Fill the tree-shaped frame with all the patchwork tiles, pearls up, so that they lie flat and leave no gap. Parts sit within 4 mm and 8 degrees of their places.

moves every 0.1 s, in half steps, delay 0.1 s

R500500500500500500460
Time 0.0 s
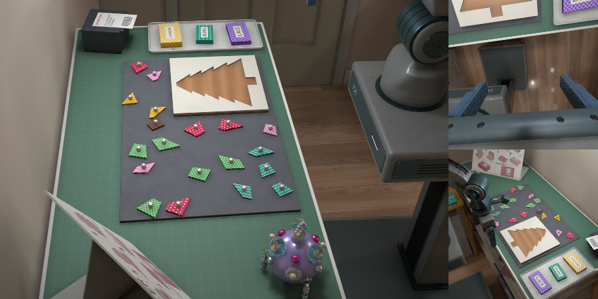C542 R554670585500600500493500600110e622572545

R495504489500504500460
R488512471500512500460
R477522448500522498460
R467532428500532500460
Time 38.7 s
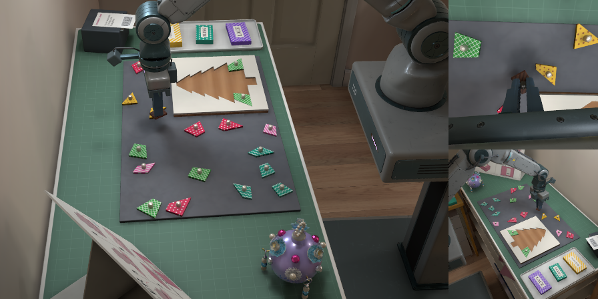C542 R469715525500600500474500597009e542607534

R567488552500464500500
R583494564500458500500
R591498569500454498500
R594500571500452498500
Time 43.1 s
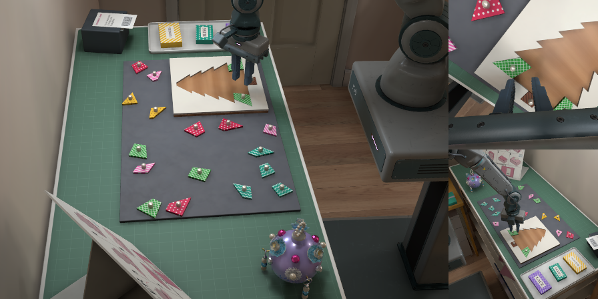C542 R512714544500600501432500574025e567586548

R443500382500576500500
R443500382500576500500
R443500384500576502500
R443500384500576502500
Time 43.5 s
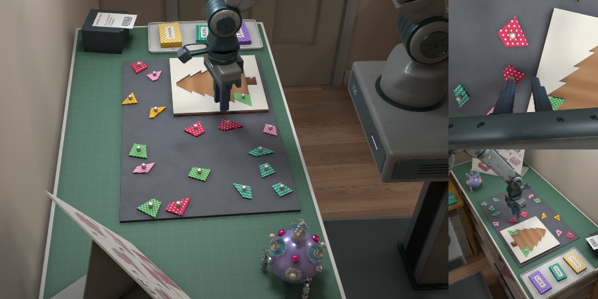C542 R501714522501600500476500597025e559591531

R441500382500576502500
R441500382500578502500
R443500382500578502500
R443500382498576502500
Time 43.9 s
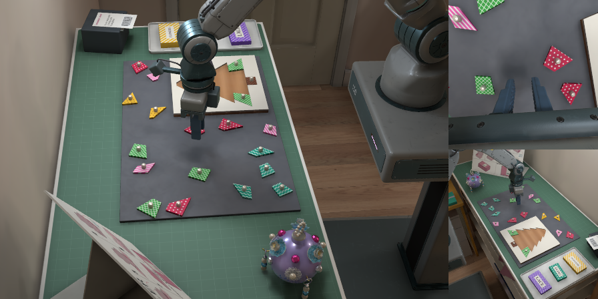C542 R488714496501600501532499595025e553599513

R441500382498576502500
R441500384500576502500
R446504390500572502500
R451508399500564502500
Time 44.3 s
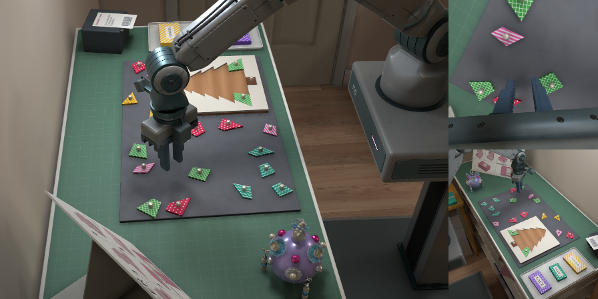C542 R476714471501600500577499563025e549613496

R460510420500552502500
R470512441498538502500
R481512464498524502500
R488508483498512502500
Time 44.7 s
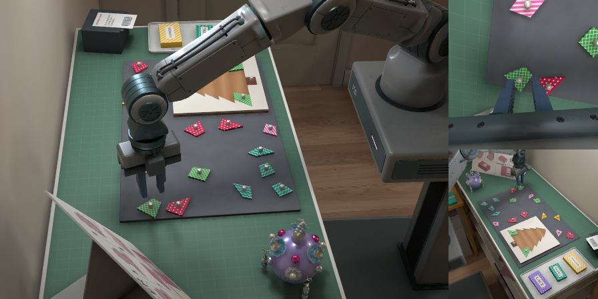C542 R469717458500600500593500538025e545626488

R495504495500506500500
R500500500500502500500
hold
R500500500
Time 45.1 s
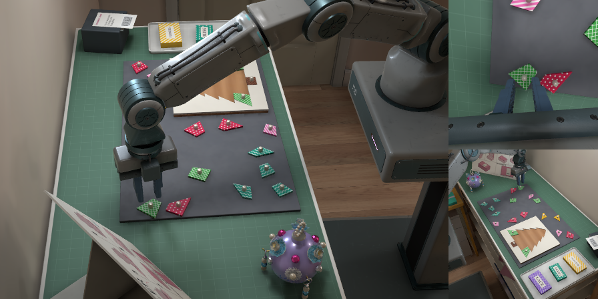C542 R469718457500600500594500535025e545627488

R500502500
R500514502
R502526502498500500500
R502528502
R500524502
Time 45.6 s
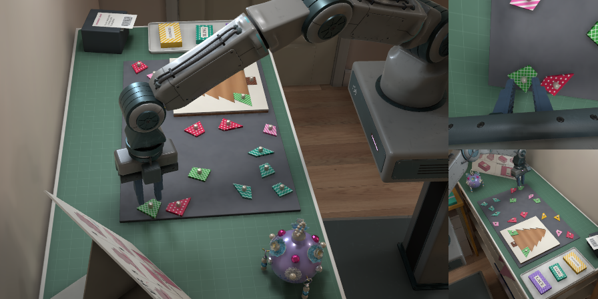C542 R469721457500600500594500535025e544629488

R500516500
R500510500
R500504500
hold
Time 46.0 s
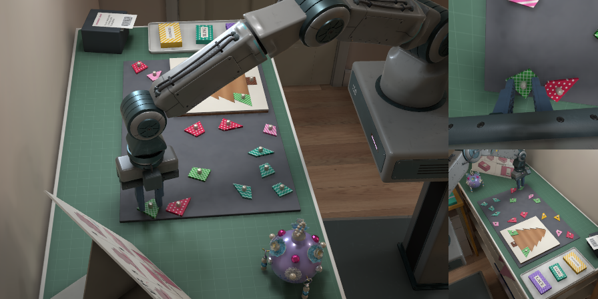C542 R469725457500600500594500535025e544630488

R500500500500500500482
hold
hold
hold
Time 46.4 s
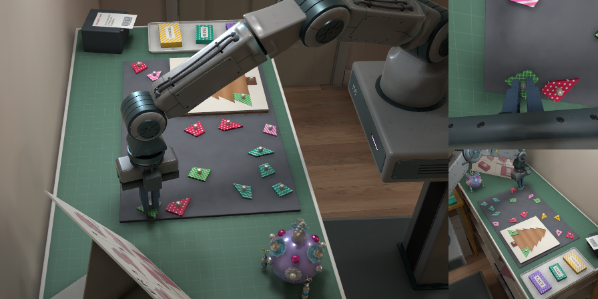C542 R469725457500600500594500535009e544630488

R500500500500500500497
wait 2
R500490502
R500480502
R500468504500498500500
R503464508500494500500
R511466523500486500500
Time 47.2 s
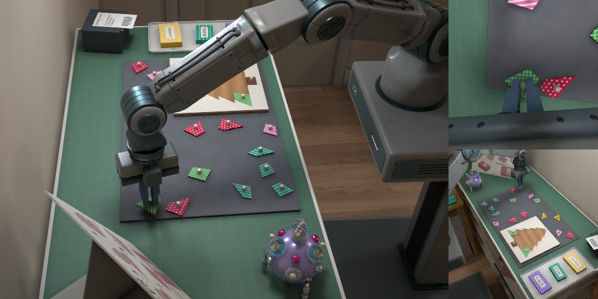C542 R469720457500600500593500537009e545626489

R519470540500476498500
R531478567502460498500
R541486588500444500500
R550494607500432500500
